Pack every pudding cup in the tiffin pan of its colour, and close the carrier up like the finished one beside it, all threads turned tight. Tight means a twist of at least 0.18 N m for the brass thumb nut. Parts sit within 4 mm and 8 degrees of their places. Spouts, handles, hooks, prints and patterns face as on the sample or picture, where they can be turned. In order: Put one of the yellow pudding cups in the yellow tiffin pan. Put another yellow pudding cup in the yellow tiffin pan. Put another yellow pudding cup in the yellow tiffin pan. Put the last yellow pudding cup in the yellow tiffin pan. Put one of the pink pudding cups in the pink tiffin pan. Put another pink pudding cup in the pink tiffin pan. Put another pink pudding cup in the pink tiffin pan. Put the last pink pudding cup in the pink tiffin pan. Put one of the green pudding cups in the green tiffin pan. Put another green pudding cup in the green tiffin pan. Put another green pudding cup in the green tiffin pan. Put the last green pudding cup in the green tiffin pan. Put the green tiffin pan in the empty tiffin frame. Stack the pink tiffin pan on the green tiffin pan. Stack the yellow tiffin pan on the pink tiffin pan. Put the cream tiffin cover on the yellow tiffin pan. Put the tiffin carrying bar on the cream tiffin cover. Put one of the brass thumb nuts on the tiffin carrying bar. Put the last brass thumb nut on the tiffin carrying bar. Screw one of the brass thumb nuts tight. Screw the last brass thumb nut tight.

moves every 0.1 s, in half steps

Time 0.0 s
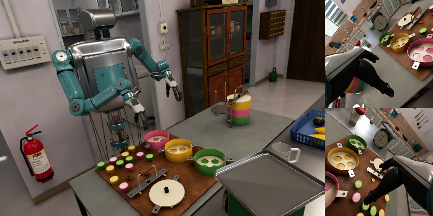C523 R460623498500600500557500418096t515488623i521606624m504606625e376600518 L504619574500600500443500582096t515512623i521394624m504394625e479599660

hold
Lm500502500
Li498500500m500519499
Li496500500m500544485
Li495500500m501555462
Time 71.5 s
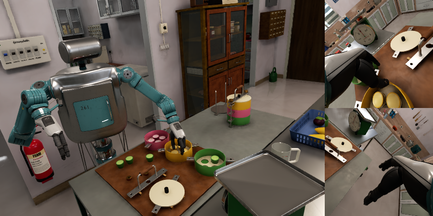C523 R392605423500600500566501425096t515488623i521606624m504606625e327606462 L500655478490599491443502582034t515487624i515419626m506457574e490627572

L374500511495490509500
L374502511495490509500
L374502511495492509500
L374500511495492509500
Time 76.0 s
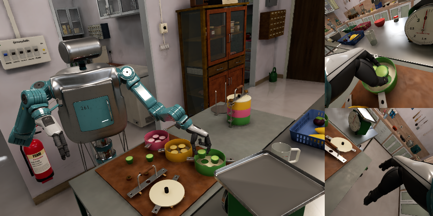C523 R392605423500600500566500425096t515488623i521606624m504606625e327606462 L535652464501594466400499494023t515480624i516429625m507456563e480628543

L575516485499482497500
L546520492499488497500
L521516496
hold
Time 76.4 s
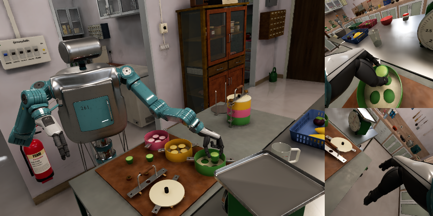C523 R392605423500600500566500425096t515488623i521606624m504606625e327606462 L547656462505594466401499485023t515480624i516429625m507456563e482622537

L499500497501500498500
L498500499
L500504500
L500522500
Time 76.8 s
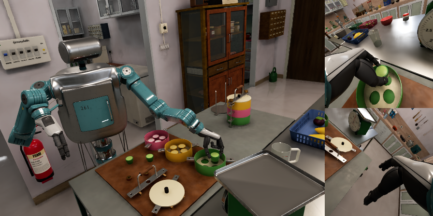C523 R392605423500600500566500425096t515488623i521606624m504606625e327606462 L547656462505594466401500485023t515480624i516429625m507456563e482622537

L500544500
L500554500
L502552501
L502540501
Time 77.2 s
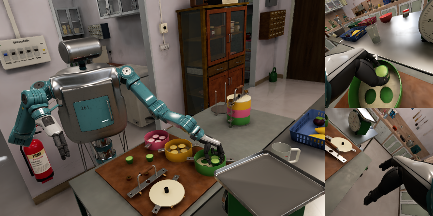C523 R392605423500600500566500425096t515488623i521606624m504606625e327606462 L547666462505594466401500485023t515480624i516429625m507456563e480623537

L499528502
L498514499
Lt502489498m500499499
hold
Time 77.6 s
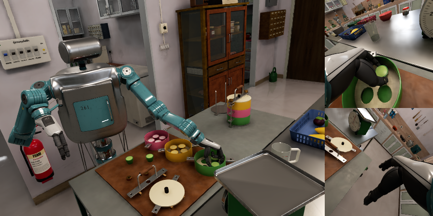C523 R392605423500600500566500425096t515488623i521606624m504606625e327606462 L547670462505594466401500485023t515480624i516429625m507456563e480623537

hold
L499498502t500494499i500505499
L501496503t499500500i500501500m500501501
L501494503t499501500i500499500
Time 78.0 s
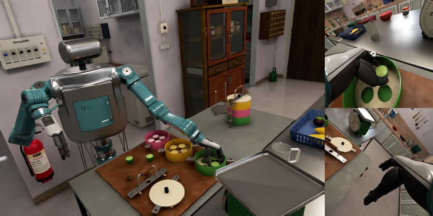C523 R392605423500600500566500425096t515488623i521606624m504606625e327606462 L547670463505594466401500485024t516481624i515428625m507455562e480624537

L501488503t499502500i500499500
L499470502t500502500i500498500
L494450503500502500500t500503500i500497500
L468440512505512499500t500504500i500494500m500501504e506512529
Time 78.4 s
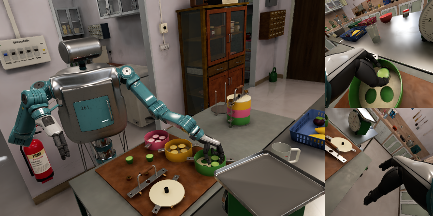C523 R392605423500600500566500425096t515488623i521606624m504606625e327606462 L546664463505594466401500485028t516483624i515426625m507456563e480624538

L434444522511522497500i500494500m500500506e503528548
L403462532514530496500m500500506
L385482540515532497500m500500506
L377496542515534497500m500500505
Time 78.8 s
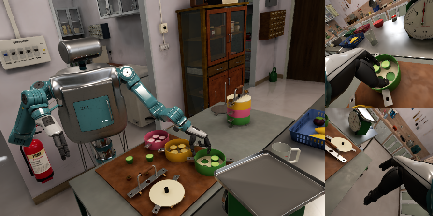C523 R392605423500600500566501425096t515488623i521606624m504606625e327606462 L532655468503596472400503502033t515486624i515420625m507456569e479632550

L375500541514534499500
L375502541514534499500
L375502541515534497500m500500501e483522546
L375502541515534497500e484518539
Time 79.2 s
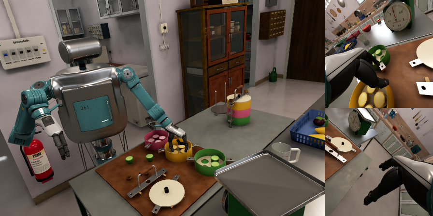C523 R392605423500600500566500425096t515488623i521606624m504606625e327606462 L502655479500599483404505529033t515486624i515420625m507456574e474638561

L375502541515532497500e482516531
L375506541515532497500
L378512541514534499500
L395528534514530499500
